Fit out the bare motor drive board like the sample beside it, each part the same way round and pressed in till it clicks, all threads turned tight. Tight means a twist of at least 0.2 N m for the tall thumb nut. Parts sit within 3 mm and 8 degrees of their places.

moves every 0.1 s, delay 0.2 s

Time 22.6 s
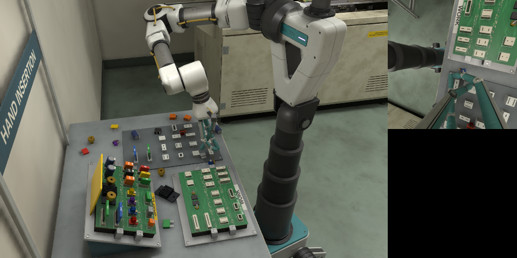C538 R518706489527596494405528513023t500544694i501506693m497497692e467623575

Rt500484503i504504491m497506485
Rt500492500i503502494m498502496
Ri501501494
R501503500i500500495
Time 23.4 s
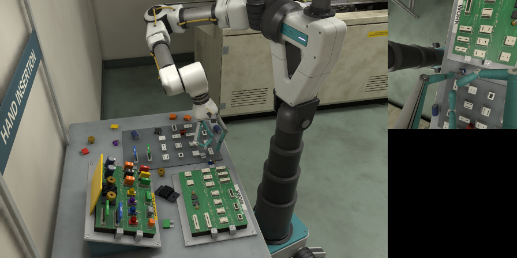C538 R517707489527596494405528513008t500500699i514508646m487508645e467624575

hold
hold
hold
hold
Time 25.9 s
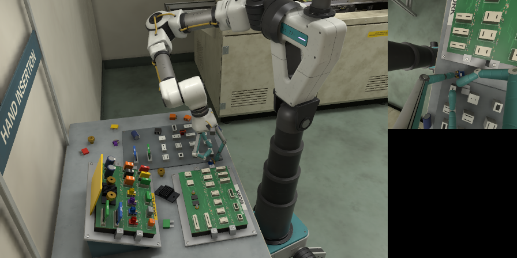C538 R517719489527596494405528513008t500500699i514508646m487508645e469630575

R493499499
R494499499
R494499500
R494499500
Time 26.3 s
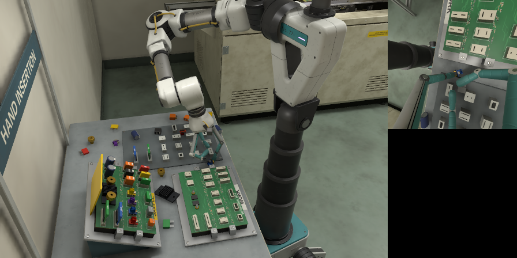C538 R514719489527596494405528513008t500500699i514508646m487508645e469629576

R495499500
hold
hold
hold
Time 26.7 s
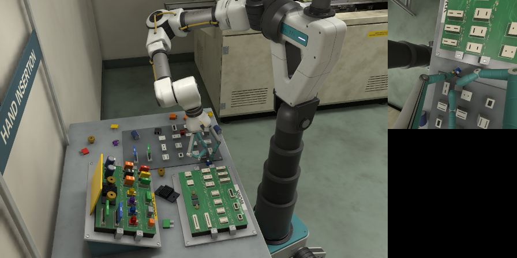C538 R512719489527596494405528513008t500500699i514508646m487508645e469629576

R502496499
R503491499
R504483499
R504478500
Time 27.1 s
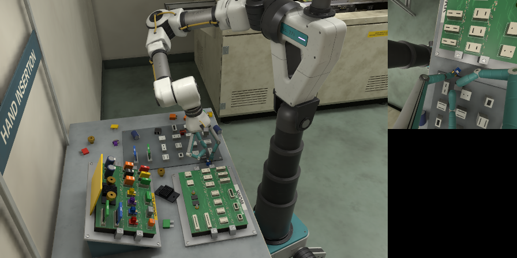C538 R512719489527596494405528513008t500500699i514508646m487508645e469629576

R504482500
R503489500
hold
hold
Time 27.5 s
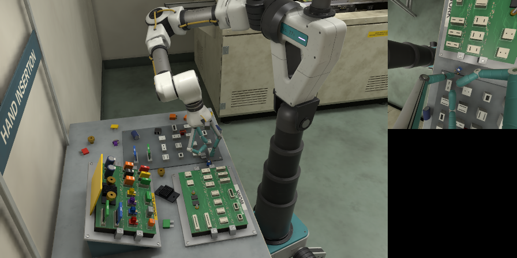C538 R513713489527596494405528513008t500500699i514508646m487508645e469626577

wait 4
Ri492495505m508495505
hold
Ri492495505m508495505
Ri492495504m508495504
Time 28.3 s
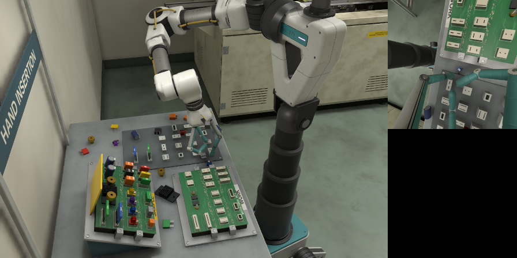C538 R513712489527596494405528513006t500500699i512507647m488507647e469626577

Ri492495504m508495504
Ri491496504m508496504
Ri493499505m507499505
Ri495500506m505500506
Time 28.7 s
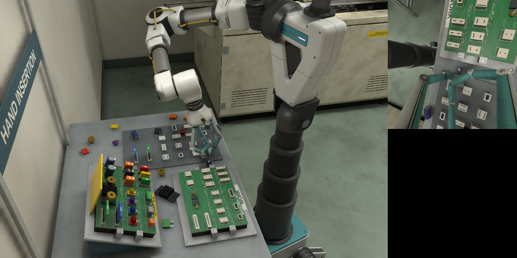C538 R513712489527596494405528513000t500500699i505501657m495501656e469626577

Ri497501506m504501506
Ri499502506m502502506
Ri500503507m500502507
Ri501503507m498502507
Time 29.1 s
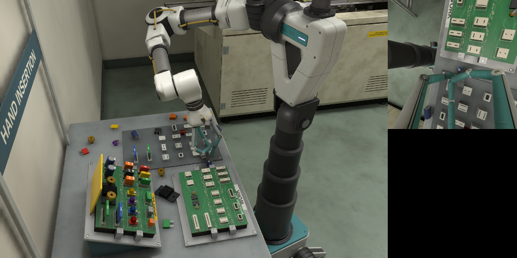C538 R513713489527596494405528513000t500500699i505500666m495500665e469626577

Ri502502507m497502507
Ri504503507m496503507
Rt500516491i491495503m509495503
Rt500521489i491495503m509495503
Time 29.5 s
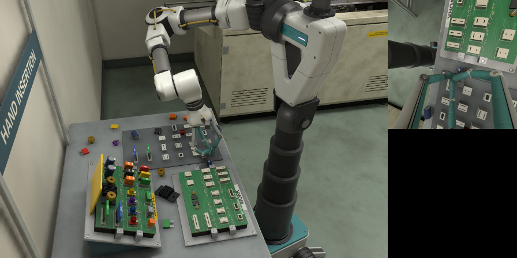C538 R513713489527596494405528513000t500500699i507504676m493503676e469626577

Rt500519489i492495503m509495503
Rt500518489i495496504m505497504
Ri496497504m504497504
Ri497498505m503498505
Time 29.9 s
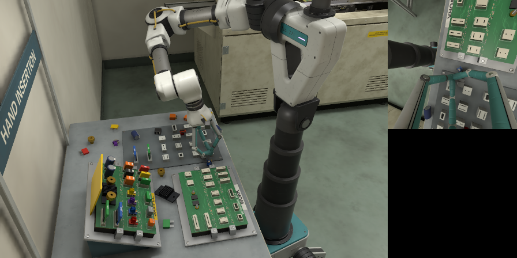C538 R513712489527596494405528513001t500506696i506504684m494504684e469626577

Ri498499505m502499505
Ri499499505m502499505
Rt500518489i500500505m501500505
Rt500507494i504502505m497502505
Ri506503505m494503506
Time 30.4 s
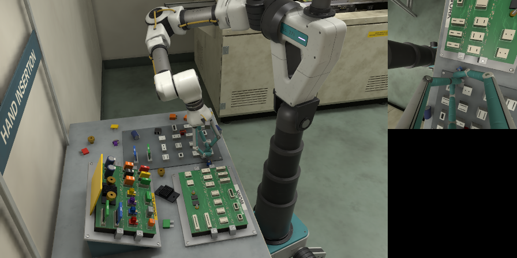C538 R513712489527596494405528513012t500523686i506504691m494503691e469626577

Ri506503505m493504505
Ri505503504m495503504
hold
R501498499501501500500
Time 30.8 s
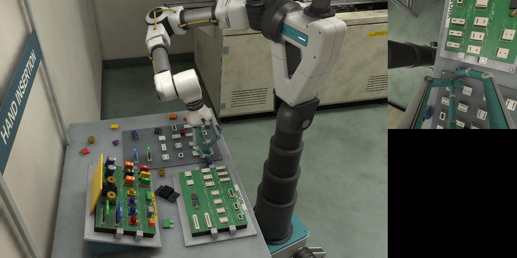C538 R513712489527596494405528513026t500528681i514508698m487507698e469626577

R501496498502505500500
R501494497505510500500e497495496
R500494496507516501500
R500496496509520501500
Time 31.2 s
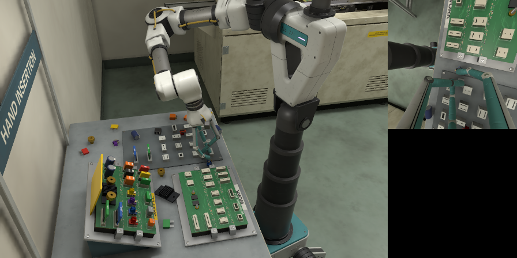C538 R513712489527596494405528515029t500528681i516509700m485509699e468626576

R500498495511525502500
R500498494512528502500
R500498493513531503500
R500498493513532503500
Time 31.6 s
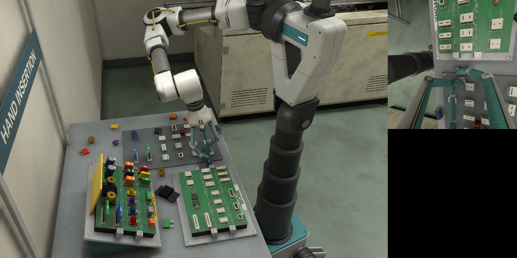C538 R512711488525597498411524540029t500528681i516509700m485509699e467625573

R500498493514533504500
R499498493513533505500
R499498493513533505500e495497480
R500498493513533506500e495497480
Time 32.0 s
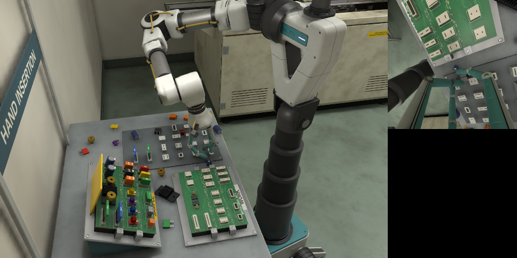C538 R512711486522597504431513571029t500528681i516509700m485509699e465626566

R500499493512533506500
R500499493512533507500
R499499493512533507500
R500498493511532507500
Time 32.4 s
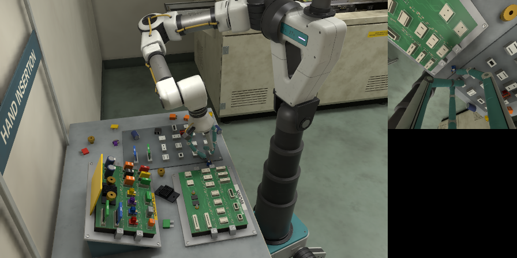C538 R511711485519598510460498592029t500528681i516509700m485509699e464626559

R500498493510530507500
R500498494509528507500
R500499494509526507500
R500499495508525507500
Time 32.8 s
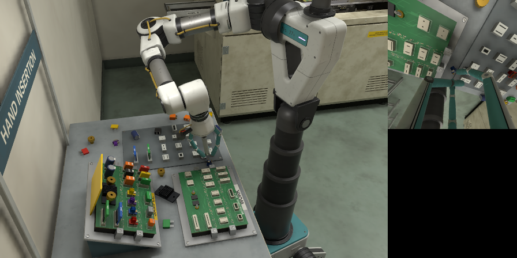C538 R510710483516597516495485599029t500528681i516509700m485509699e463626552

R500499495507523507500
R500500496506520506500
R501505497505515505500
R502511499504511504500
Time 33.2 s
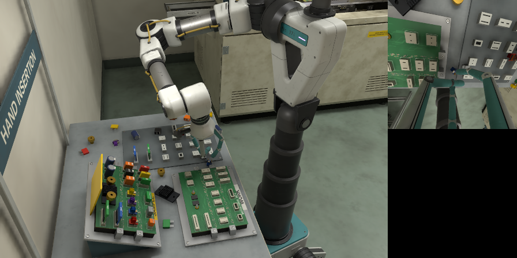C538 R509710482513597520523477595029t500528681i516509700m485509699e463627547

R502511500
hold
hold
hold
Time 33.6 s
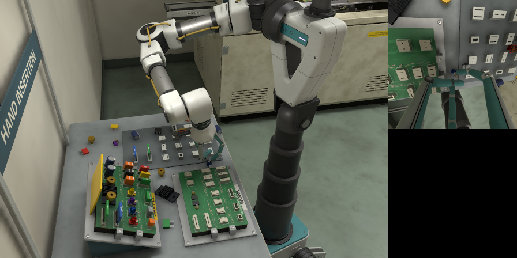C538 R509713482512597523535474590029t500528681i516509700m485509699e464629544

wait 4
R502504500
R502509500501500501500
R503514501
R503515501501500502500
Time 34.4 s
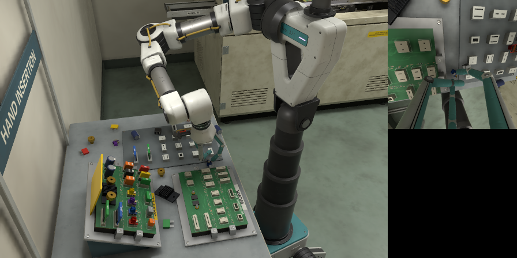C538 R509714482512597523535474590029t500528681i516509700m485509699e464629544

R502513501
R502510501
R502506500
R502503500
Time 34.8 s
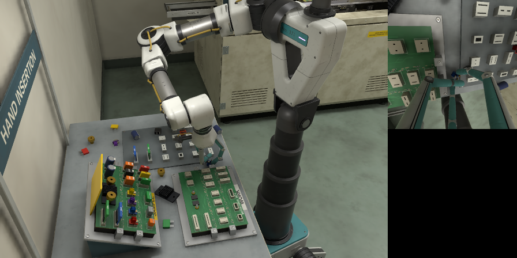C538 R510719482511597524536474590029t500528681i516509700m485509699e464632543

hold
hold
hold
Ri497499501m503498501
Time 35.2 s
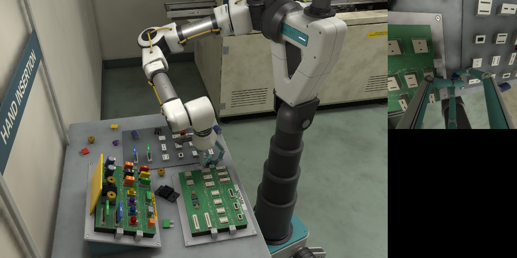C538 R510720482510597524536474590029t500528681i516509700m485509699e465632543

hold
Ri497498501
Ri496497500m504498500
Ri496497500m504498500
Ri495497499m504498500
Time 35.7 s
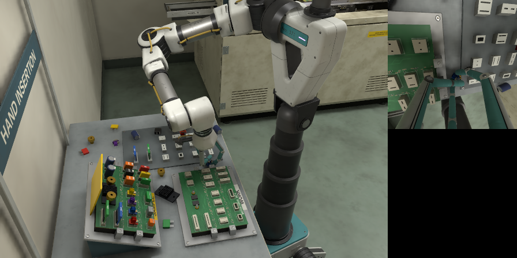C538 R510720482510597524536474590025t500528681i513508701m488507700e465632543

Ri494497499m505497499
Ri493497498m506497498
Ri492498498m508497498
Rm508498497
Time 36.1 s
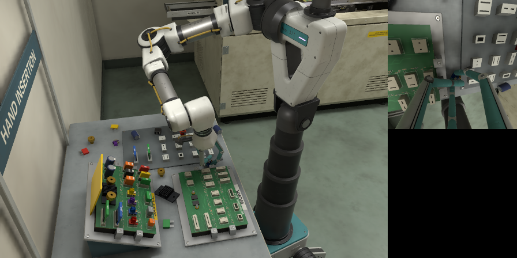C538 R510720482510597524536474590021t500528681i511505701m490505701e465632543

Ri491499497m509499497
Rm509500497
hold
hold
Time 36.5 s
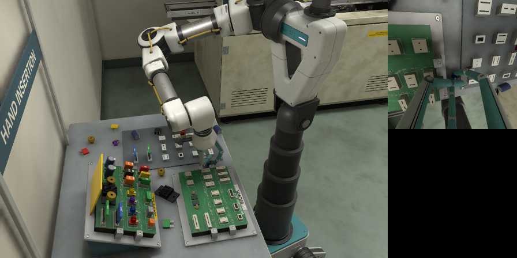C538 R510720482510597524536474590020t500528681i510505701m490504700e465632543

R501495500
R501491500
R501488499
R502488499
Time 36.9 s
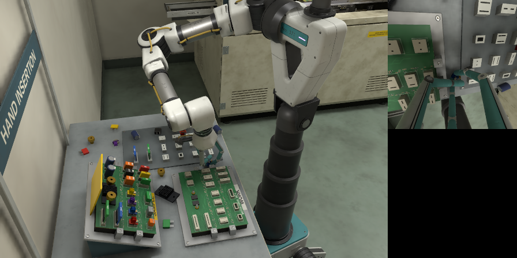C538 R510720482510597524536474590021t500528681i510505701m490505700e465632543

R502491499
hold
R501497500
hold
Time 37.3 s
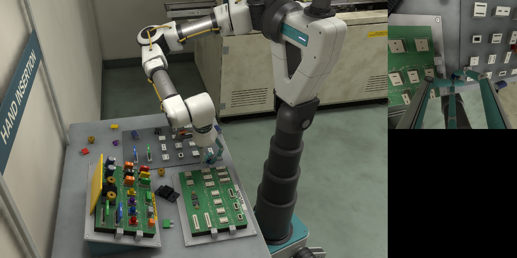C538 R510717482510597524536474590021t500528681i510505701m490505700e464631543

hold
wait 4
R498486501499498499500
R493474504496495496500
R481473510490490492500
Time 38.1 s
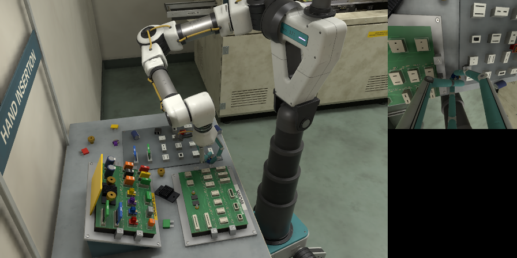C538 R510716483510597524536474590021t500528681i510505701m490505700e464631543

R471482517484485487500
R462491522479482485500
R459495525476480484500
R458497525474479485500
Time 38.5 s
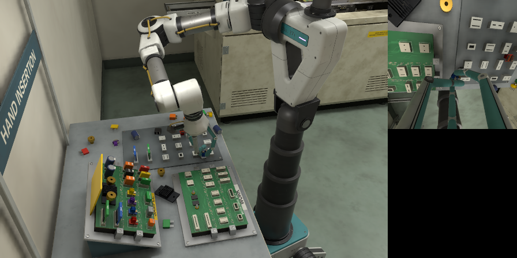C538 R504709485518597515523481596021t500528681i510505701m490505700e463626554

R458498524472479486500
R457498524471479488500e529497563
R457498524470480490500
R457498524470480491500
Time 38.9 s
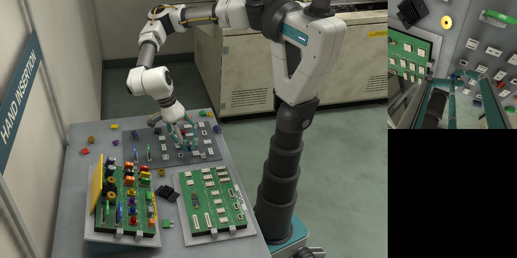C538 R491708492534594493499507600021t500528681i510505701m490505700e470625581

R457499524469481493500
R457499524468482494500
R457500524467483495500
R458500523466484496500
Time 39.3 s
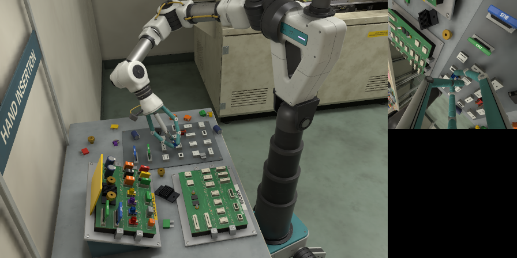C538 R478708498548584473481540590021t500528681i510505701m490505700e478625595

R458500523466484497500
R459500523466486498500
R460501522466487499500
R465507519469490499500
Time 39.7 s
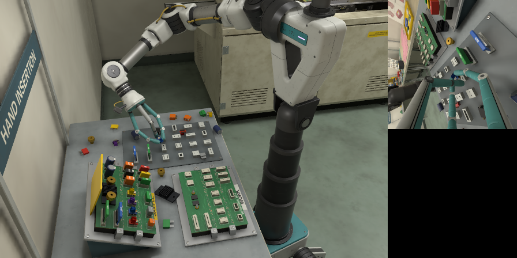C538 R465707504559567454471570565021t500528681i510505701m490505700e482630599

R472515515474492500500
R483523509483495500500
R493527505
R499522501497499501500
